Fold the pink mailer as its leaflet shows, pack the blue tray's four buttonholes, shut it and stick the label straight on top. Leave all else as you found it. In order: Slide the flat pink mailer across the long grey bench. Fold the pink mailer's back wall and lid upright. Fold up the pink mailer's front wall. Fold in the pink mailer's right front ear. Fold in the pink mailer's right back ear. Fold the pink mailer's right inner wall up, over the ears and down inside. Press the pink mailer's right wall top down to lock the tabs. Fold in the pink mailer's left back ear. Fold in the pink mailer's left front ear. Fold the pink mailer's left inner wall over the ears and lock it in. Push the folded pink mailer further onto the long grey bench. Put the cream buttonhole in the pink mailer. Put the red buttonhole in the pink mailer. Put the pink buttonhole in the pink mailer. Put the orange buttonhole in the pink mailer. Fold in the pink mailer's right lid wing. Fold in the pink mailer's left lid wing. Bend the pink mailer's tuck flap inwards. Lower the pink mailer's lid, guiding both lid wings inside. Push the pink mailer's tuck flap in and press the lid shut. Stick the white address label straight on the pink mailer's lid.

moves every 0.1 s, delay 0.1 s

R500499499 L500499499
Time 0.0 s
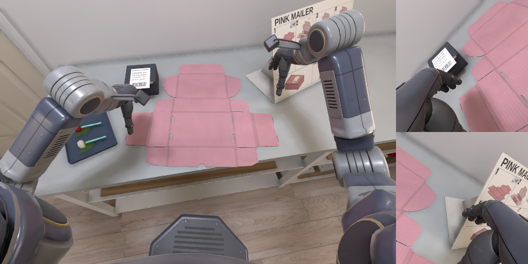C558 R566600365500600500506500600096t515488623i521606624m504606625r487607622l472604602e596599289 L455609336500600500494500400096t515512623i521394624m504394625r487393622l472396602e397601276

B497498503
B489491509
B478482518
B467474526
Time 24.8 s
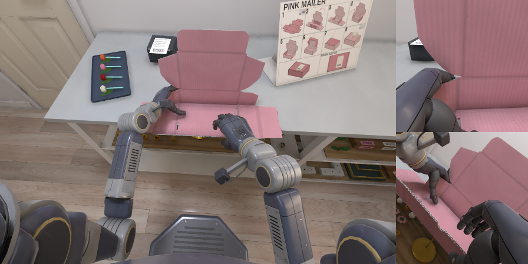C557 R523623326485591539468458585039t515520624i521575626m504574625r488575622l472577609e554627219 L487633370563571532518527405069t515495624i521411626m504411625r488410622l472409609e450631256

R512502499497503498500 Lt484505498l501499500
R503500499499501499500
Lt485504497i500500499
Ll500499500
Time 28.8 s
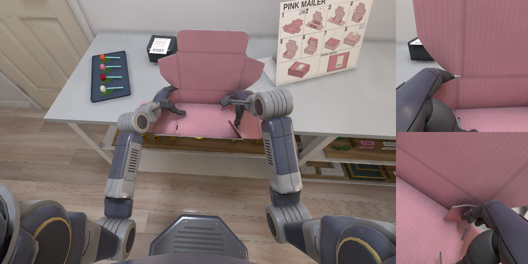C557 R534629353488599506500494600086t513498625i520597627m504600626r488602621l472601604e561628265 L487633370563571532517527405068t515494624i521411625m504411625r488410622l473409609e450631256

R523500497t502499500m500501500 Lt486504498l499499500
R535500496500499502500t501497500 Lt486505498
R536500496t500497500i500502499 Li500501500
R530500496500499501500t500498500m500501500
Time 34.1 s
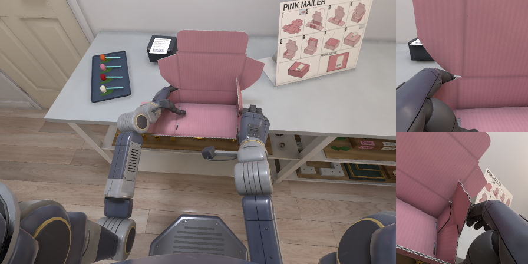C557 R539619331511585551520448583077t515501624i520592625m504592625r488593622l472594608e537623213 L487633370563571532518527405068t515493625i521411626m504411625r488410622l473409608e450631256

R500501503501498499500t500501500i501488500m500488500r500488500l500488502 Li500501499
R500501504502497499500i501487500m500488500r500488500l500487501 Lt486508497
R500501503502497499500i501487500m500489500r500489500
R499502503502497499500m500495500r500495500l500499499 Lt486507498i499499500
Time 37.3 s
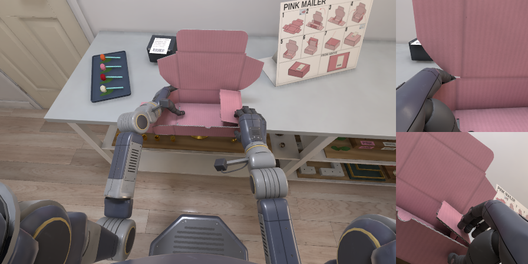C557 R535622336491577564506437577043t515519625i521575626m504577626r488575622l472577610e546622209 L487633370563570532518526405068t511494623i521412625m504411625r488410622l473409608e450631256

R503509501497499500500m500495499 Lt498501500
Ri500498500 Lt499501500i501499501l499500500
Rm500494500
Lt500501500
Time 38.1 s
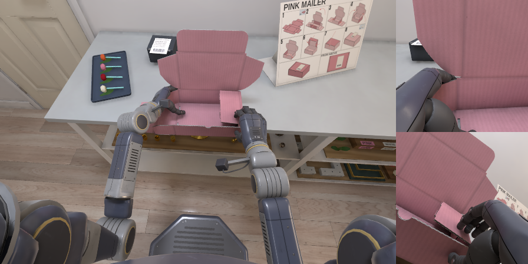C557 R536623336491577563505437577042t515519624i521574625m504576625r488575622l472577610e547623210 L487633370563571532518527405068t513494624i522410626m504411625r488410622l472408608e450631256

R503509499497498500500i500508499m499504500l500506499 Lt501500500i499501499
R504508498497495500500t500497500i500503500m499503501
R505508498497491499500t501500500m500501501 Lt501501500
R507508498498487498500
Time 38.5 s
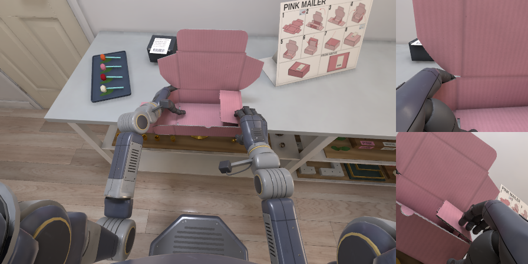C557 R536624335488578562500438578058t514511624i521584625m503584625r488583622l472585609e550623209 L487633370563571532518527405067t514493624i521411625m504411625r488410622l473409608e450631256

R508508499498484498500i499498500 Lt501502500
R509507500497483498500m500496501
R509506501497482498500i499497500m500495501 Li500500501
R508506501497481497500i500496499m500494500 Ll499500500
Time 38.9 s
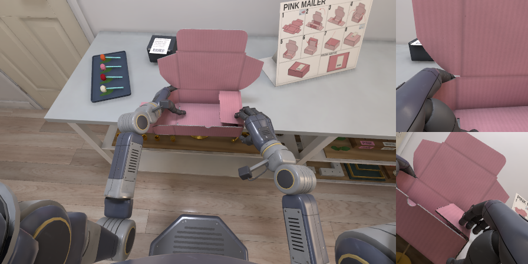C557 R538624335476578557481438576059t515511624i521584626m504586625r488583622l472585609e560624212 L487633370563571532518527405068t516494624i521411625m504411625r488410622l473409608e450631256

R508506502498481498500m500493500 Lt499502501
R507506502500481499500m501492500
R507507502501481499500i500497500m501492500 Li500502500
R507507503501481499500m501491500 Lt499502500i500502500l501500500
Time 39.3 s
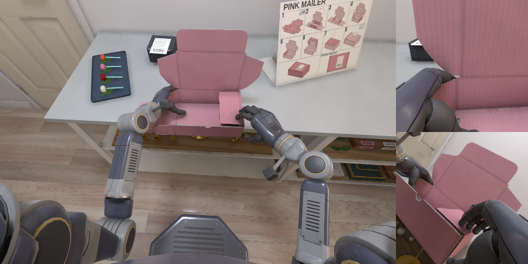C557 R541625335463578550459438567058t515511624i521582625m503586625r488583622l472585609e559628222 L487633370563571532518527405069t516495625i521410626m504411625r488410622l472409608e450631256

R506506503501481499500i500498501 Li500501500r500502500l501502501
R506506503502482500500m501490501 Lt499497500i500502500m500502500r500505500l501505501
R505507503503483502500 Lt500493500i500503500
R505507503503483503500m501490500 Lt499494500
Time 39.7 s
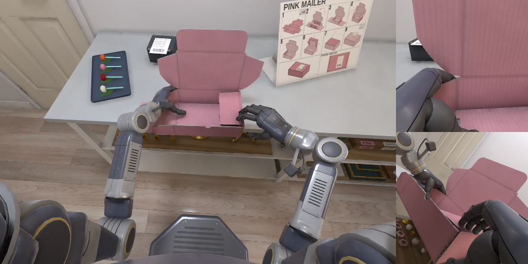C557 R543625336450575543444434550057t515511624i521583626m504585626r488583622l472585609e554631239 L487633370563571532518527405067t516494625i521411625m504412625r488414622l473414610e450631256

R504507504502483503500m501489499 Lm500502500r500503500l499500499
R504507504502483503500 Lt499506499i500499500m500498500r500495500l499494498
R503506502501487502500m501489499 Li500498500
R502505500 Lt500508499l499492498
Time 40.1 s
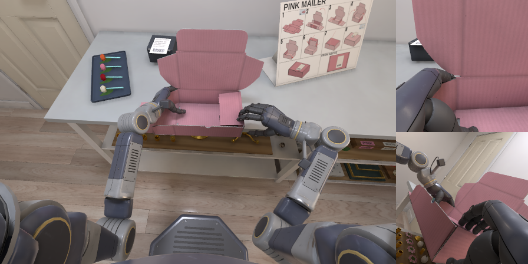C557 R544626337436569533439428532057t515511624i521583626m504584626r488583622l472585609e552630255 L487634370563571532518527405064t515491625i521411625m504412625r488413622l474416611e450631256

R501504499499498499500m501488499 Ll499493498
Ri500496499 Lt499506500l499493498
Ll500497499
R501504500500497500500t500505501i500499500m500496500r500495500l500493500 Lt498504500l500499500
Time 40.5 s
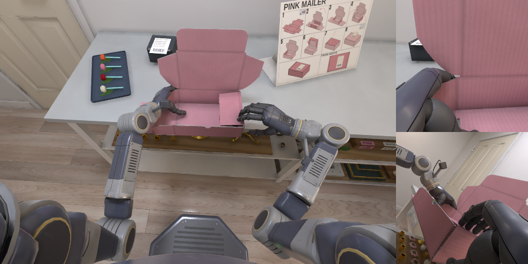C557 R544626338434569531438427530057t515511624i521583625m504584626r488583622l472585609e552629259 L487633370563571532518527405070t516495624i521410625m504411625r488410622l473408608e450631255

R501504502501490502500t500505500i500501500m500499499 Li500501501l500501500
R501503504501484504500t500505500m500499500r500500499l500494500e509492529 Lt497504500
R500502505501482505500t500504500m500499500r500501500e516491529 Li499502500
R499501506501482505500t500505499i500496500m500498500r500499500l500503500e523491524 Ll500501501
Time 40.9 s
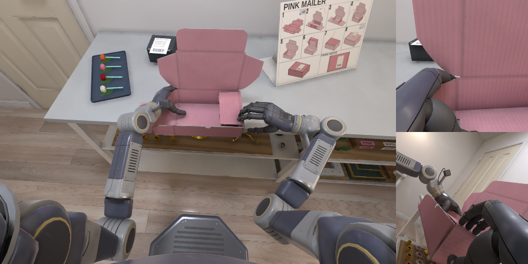C557 R544626338427565521438424519053t515517624i521585625m504585625r488581621l472578609e554628266 L487633370563571532518527405072t516496625i521409626m504411625r488410622l473409608e450631255

R499499505501482505500t500505499i500495500r500499500e532491518 Li500502500
R499499504501485503500r500499500e534491511 Lt497503499
R495499502500492498500t500503500i500495500m500497500r500499500l500498500e521495504 Lt496502499l500499500
R490499501500498492500t500503500e507499499
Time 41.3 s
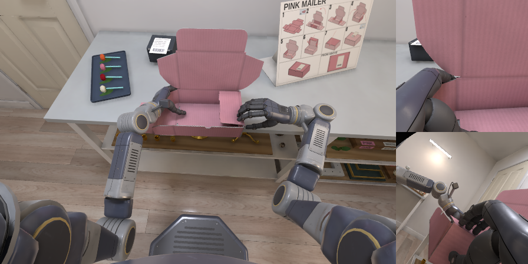C558 R543626340421561503440420504046t515522624i521583625m504583625r488581621l472581609e566624274 L487633370563571532518527405071t516497624i521411626m504411625r488410622l473410609e450631255

R488500501501500488500m500497500
R488502502501500485500
R490503503500500482500
R492503502500500481500
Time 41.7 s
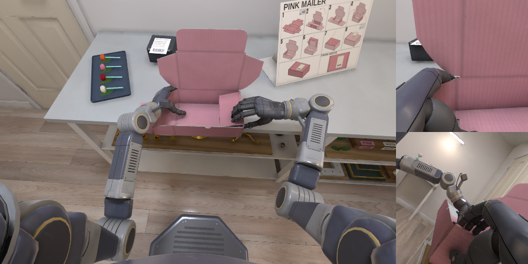C557 R539627341434575502425434504042t516524624i521581625m504581625r488580621l472578609e567624274 L487633370563571532518527405071t516496624i521411626m504411625r488410622l473409609e450631255

R493504502500500482500 Lt496502500
R493505502500500482500
R493506502500500482500
R494506502500500482500t500504500i500496500m500498500l500498500
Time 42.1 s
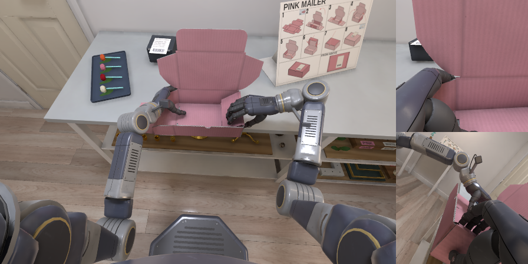C557 R538629341457590500410457505043t516523624i521580625m504581625r488580621l472578609e568623276 L487633370563571532518527405070t516496625i521411626m504411625r488410622l473409609e450631255

R494507502500500481500 Li501501500
R495506502500500484500
R497503501501500491500t500506499r500499500 Lt495501500
Rt500508498i500497500m500498500l501499500
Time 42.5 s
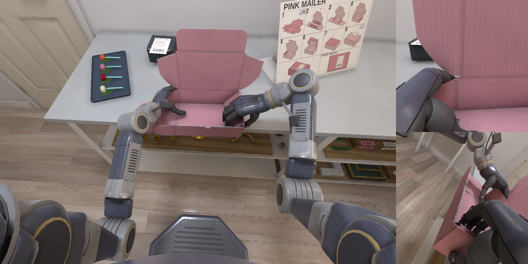C557 R537632342481598499402481505042t516522624i521578625m504580625r488580621l472577609e568622278 L487633370563571532518527405070t516496625i521411625m504411625r488410622l473409609e450631255

Rt499509498i500496500m500497500 Lt495501499
Rt499510498i500496500r500499500
R498500500501499500500t500511498i500495500l500499500
R497500500500499496500t500513498m500498500r500498500 Li500500499
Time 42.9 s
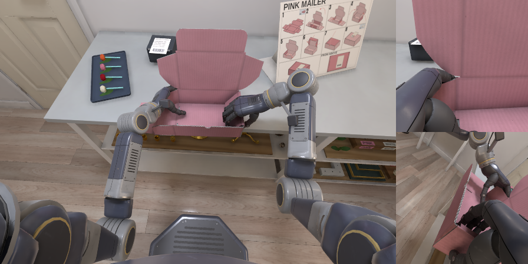C557 R537633342482598500402482505038t516524624i521576625m504577625r488579621l473576609e567622278 L487633370563571532518527405070t515496624i521411625m504411625r488410622l473409609e450631255

R497501500500499492500t500514497i499495499m500496499l500498500
R497502500500499490500t500515496i499494499m500496499r500498500
R497503500500499490500t500516496i500493499m500496499r500498500l500498500
R498503500501499492500t500516496m500497500r500498500l500498500 Li500500501
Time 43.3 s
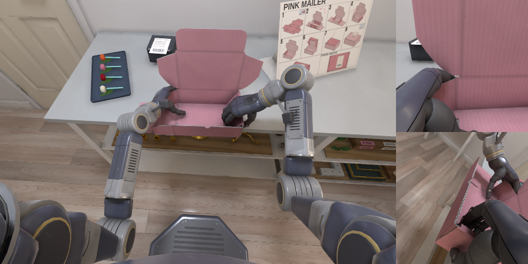C557 R538633342495600499400495505030t516528623i521572625m504573624r488577621l473574609e567621280 L487633370563571532518527405069t515495624i521411624m504411625r488410622l473409609e450631255

R499504500501500494500t500516496i500495499m500497500r500498500l500498500
R500503500500500497500t500516495i500495499m500497500r500498500l500498500 Ll500499500
R500502500500499499500t500516495i500494499m500496500r500498500l500498500 Lt496502500
R500502500t500516495i500492499r500497500l500498500
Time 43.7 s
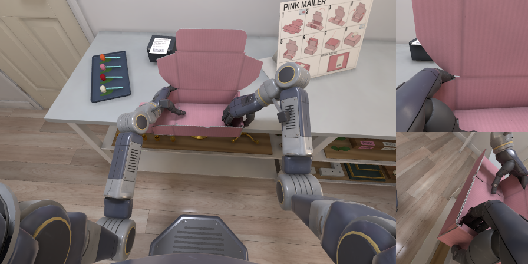C557 R539634342504600498400504505022t516533622i521570624m504571624r488574621l473571609e568620281 L487633370563571532518527405070t514495624i521410625m504411625r488410622l473409608e450631256

R501502500t500517495m500496499
R502502500t501518494i499490498m500495499r500497500l500498500
R503502499t501519493i499489497m500494498r500497500 Lt496503500i500502501
R503502499t501519493i499488497m500493498r500497500 Lt497503500
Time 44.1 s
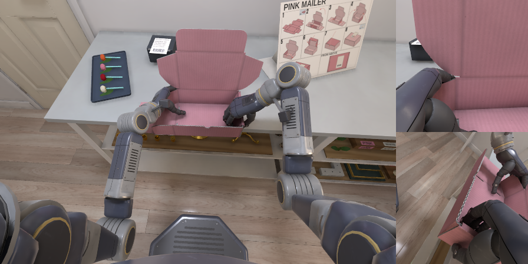C557 R539634342504600499400504505020t516535622i521569625m504570625r488571621l473569609e568620281 L487633370563570532518527405070t515495624i521410625m504411625r488410622l473408608e450631256

R503502500501500502500t501519493i500487497r500497499
R504501500501500507500t501520492r500496499
R505500500501500513500t501520492i500486497m501492498l500499500
R504500500501500514500t501520492i500485497m501492498l500498500 Li501502499
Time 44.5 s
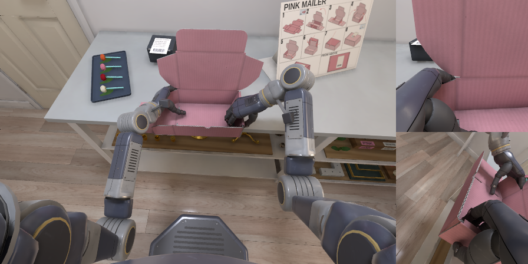C557 R540634342497600499400497505015t516538621i521568624m504569624r488569621l472569609e568621280 L487633370563571532518527405070t515496625i521410626m504411625r488410622l473408608e450631256

R503499500501500513500t501519492i499485496m500492498r500497500 Lt497502499
R502498500501500513500t501519491i499485495m500492497r500497499l500498500
R501498500502500512500t501519492i499487496m500495499l500497500
Rt501520491i500486495m500495499r500498500l500498500
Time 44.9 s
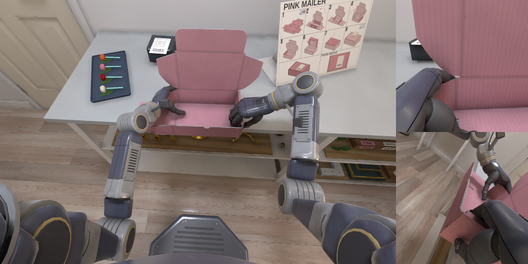C558 R541635342478598499402479505004t516543620i521562624m504563623r488565620l472567609e568622277 L487633370563571532518527405069t515496624i521412625m504411625r488410622l473408608e450631255

R499497500501500503500t502521490i500486495m500494499
Rt502523489i499484494m500493498r500498500l501498500 Li500500501
R499498500501500501500r500498500
R498498500501500496500r500498500 Lt497503500
R497499501500501492500m500493497r500497500 Li500501500
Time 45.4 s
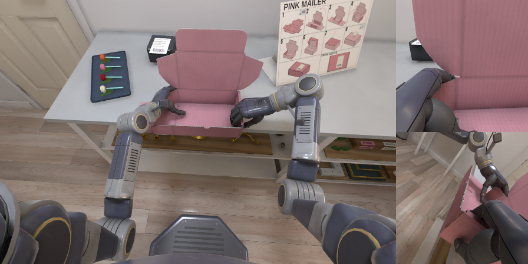C558 R541635342476597500403476504004t516543621i520561624m504562624r488564621l473566609e569622277 L487633370563571532518527405070t515496624i521410625m504411625r488410622l473408608e450631255

R497501501500501490500
R496503501500500489500r500497499l500499500
R496504501500500488500
R496506501500500488500
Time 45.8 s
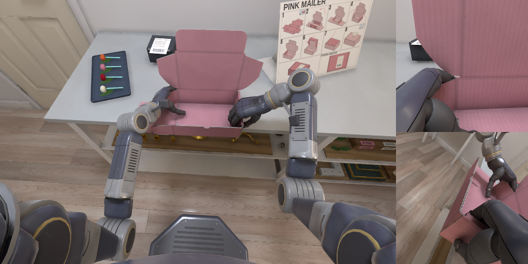C557 R541635342491600499401491504004t516543621i520561624m504562624r487563621l473565609e568621279 L487633370563571532518527405070t515495625i521410625m504411625r488410622l473408608e450631256

R497506501500500493500l500499500 Li501502500
Rt504526486 Lt497504499
hold
hold
R498504500500500501500t502519491i500489497m500496499l500499500 Lt497504500
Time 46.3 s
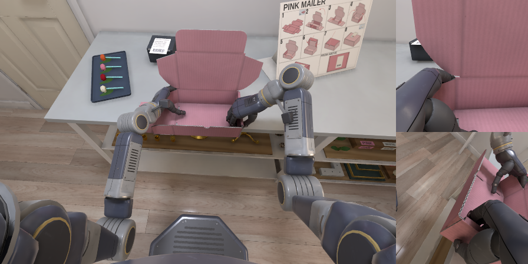C557 R541635342502600499400502504004t516542622i520561624m504561623r487562620l473563609e568620280 L487633370563570532518527405069t515495624i521411625m504411625r488410622l473408608e450631256

R498502500t500506498i500497499m500499500r500499500l500499500 Lt497504500
R498501500500500501500t500499500i500501500m500501500r500501500l500501500 Li500500501
R499497501t500498500i500503500m500502500r500503500l500503500
R500486507t500498500i500504500m500504500r500504500l500505500 Lt497504499
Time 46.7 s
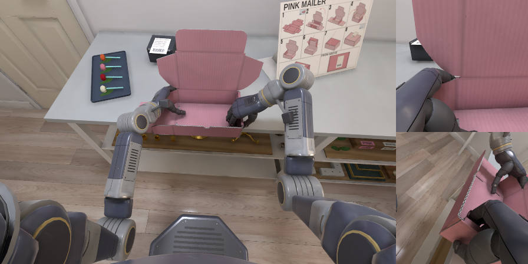C557 R540634342501600499400501504007t516540622i520562624m504562623r487562620l473563609e568620280 L487633370563570532518527405070t515496625i521411626m504411625r488410622l473408608e450631256

R500473514t500496500i500504500m500505500r500505500l500506500e509485521 Li500501500
R500464517t499481501i500514501m500514501r500512501l500513500e519477527
R503462518t499475501i500512501m500512501r500511501l500512500e525472527
R508467515t499483501r500508501e526472521 Lt497503500i500501500
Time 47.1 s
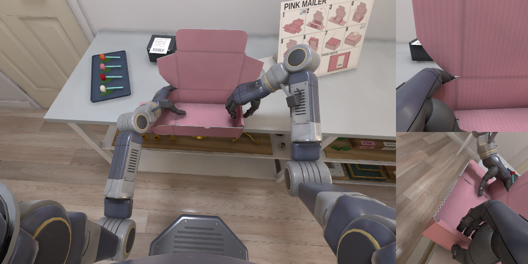C558 R541622348501600499400501504030t516527623i520572625m504573624r487572621l473575609e572614287 L487633370563570532518527405071t515497624i521410626m504411625r488410622l473408608e450631255

R513476510500500501500t500494501m500502501e525477513
R515490504e521486503
R513503500r500501500e517495496 Lt497502500
R508510498e511500493
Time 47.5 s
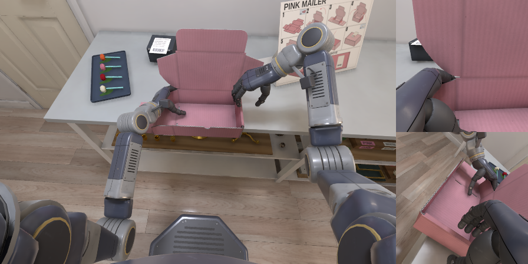C558 R546615352500600499400500504046t515516624i520577625m504577625r487577622l473580609e583605293 L487633370563571532518527405071t515497624i521411626m504411625r488410622l473408608e450631255

R502512498i501501500e506502494 Li500501499
R500512499e504502495
R500514499e504503495
R501518499m500502502 Lt496501499
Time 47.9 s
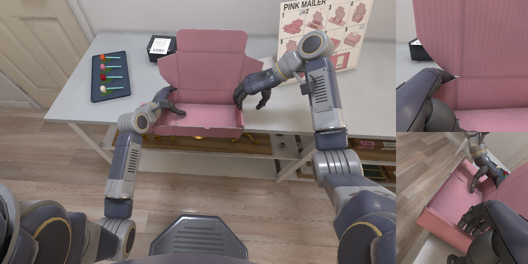C557 R547619352499600500400499504045t515516625i521577625m504576623r487578622l473580609e587605291 L487633370563571532518527405070t515496625i521412625m504411625r488410622l473408608e450631255

R502522499
R503521499m500503504 Li500499500
Li500499501
Ri499499501m500504507 Lt496502500
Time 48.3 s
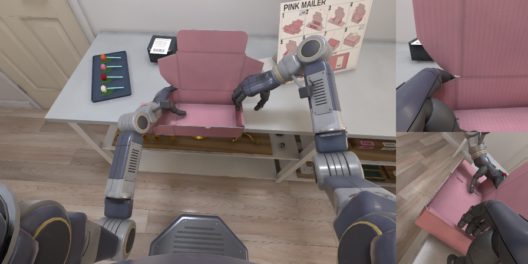C557 R546620353497600502400497504044t515516625i521578625m504573619r487578622l473580609e588606290 L487634370563570532518527405070t515496624i521411625m504411625r488410622l473408608e450631256

Rm500505508
hold
Rm500506509
R504517499m500507510 Li501501500
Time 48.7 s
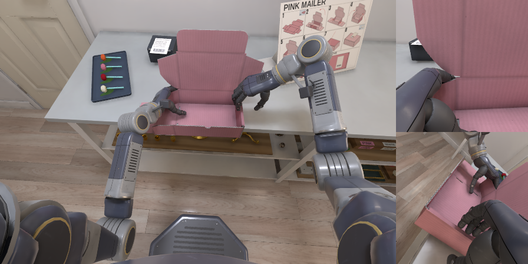C557 R546620353496600502400496504044t515516625i521578626m504573620r487578622l473580609e588606290 L487633370563570532518527405071t515496624i521410626m504411625r488410622l473408608e450631256

R503510499i500498499m500507509 Li501502500
R501502499i500499499 Li500502500
R500495499m500510507
R500489499m500510505e506489507
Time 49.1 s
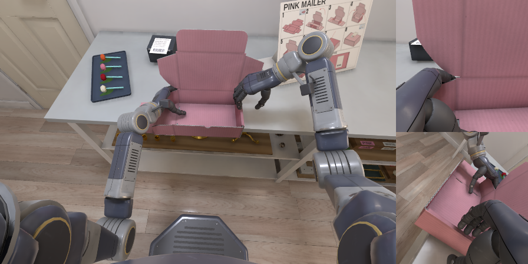C557 R546618353498600500400498504044t515516625i520576625m504574626r487578622l473580609e587605291 L487633370563571532518527405071t515497624i521411625m504411625r488410622l473408608e450631256

R504488499e510488504 Lt495500500
R509490498m500498497e511490501
R507495498m500496497 Li500499500
R503499499m500496496
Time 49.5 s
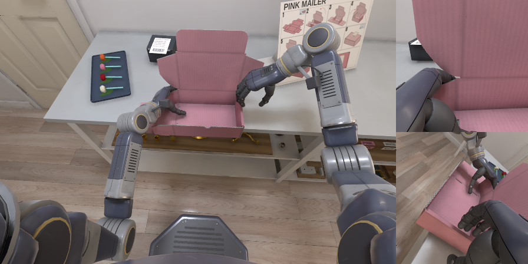C557 R549614352500600499400500505047t515516625i520577625m504581628r487578622l473580609e591602292 L487633370563571532518527405071t515497625i521412626m504411625r488410622l473408608e450631255

Rm500498498 Lt495500499
hold
Lt495499499
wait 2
R499500498
hold
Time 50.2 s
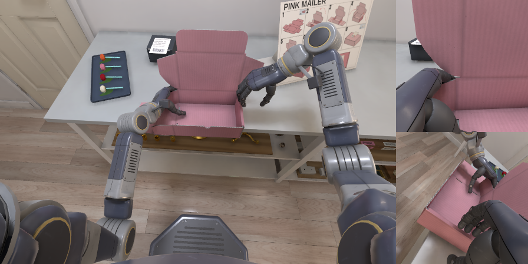C558 R549614352500600499400500504046t515516625i520577625m504578625r487578622l473580609e591601291 L487633369563571532518527405071t515497624i521411625m504411625r488410622l473408608e450631255

Ll500501500
Lt495498501
hold
R499502499 Ll499499500
R497506497 Ll499498499
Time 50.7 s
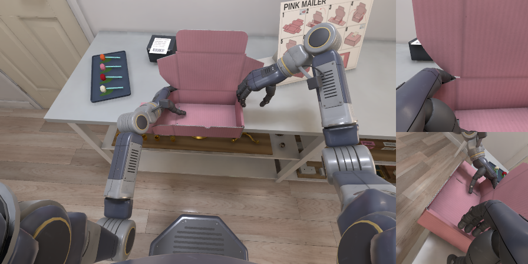C557 R549614352500600499400500504046t515516625i520577625m504578625r487578622l473580609e591601291 L487633369563571532518526405070t515496625i521411625m504411625r488410622l473409608e450631255

R497510496500501500500 Ll500499500
R499511497 Lt495498499
R500511499
R499511499 Ll501503501
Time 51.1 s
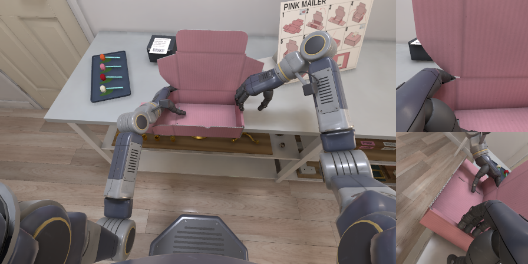C557 R548618351500600499400500505046t515516625i520576625m504577625r487578622l473580609e590604289 L487633369563571532518526405070t515496625i521411625m504411625r488410622l472407608e450631255

R500516499i501501501 Ll501503501
R501520500i501502501
R502523500 Ll500502500
Ri501504502m499502502 Lt496500500l500501500
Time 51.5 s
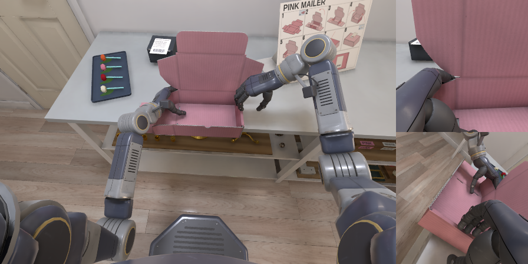C557 R548619352496600501400496505044t515516625i521575624m505576624r487578622l473580609e590605290 L487634370563570532518527405069t515494624i521411625m504411625r488410622l473410609e450631256

Rm499503502 Lt496501499i501500499l500501500
Ri501505503 Ll500497499
Rm499504503
Ri501506503 Lt496502500
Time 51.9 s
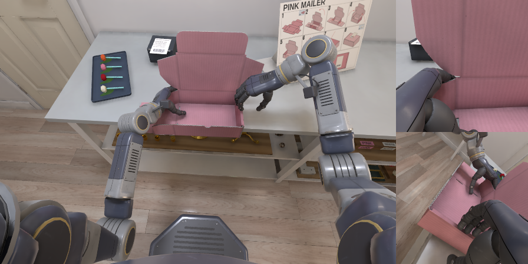C557 R548619352495600501400495505044t515516625i521575624m504576624r487578622l473580609e590606289 L487634370563570532518527405068t515494624i522411625m504411625r488410622l473410609e450631257

R501523499i501506502m499504502 Li500500501l499498499
R501517499t500493500i501514501m499512502r500507500l500507500 Lt496503500l499498499
R501505500t500492500i501517501m498515502r500508500l500506500 Ll499497499
R494494500i501518500m499515501 Lt496503500l499497499
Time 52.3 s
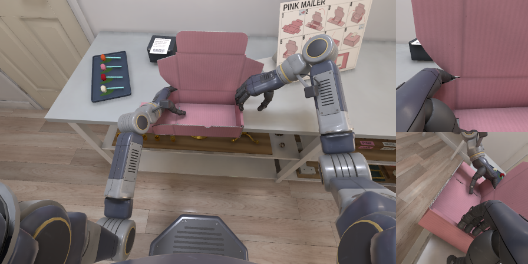C557 R548618352496600500400496506051t515513625i521578626m504579625r487582622l473584609e590605289 L487633370563570532518527405069t515495624i521411625m504411625r488410622l472407607e450631256

R481486501i501508499m499513501l500502500 Ll500502501
R470484501i500496499m501500499 Ll501504501
R459490500i499493500m501494499l500502500 Li499500500l501505502
R454499501e484496512 Ll501504501
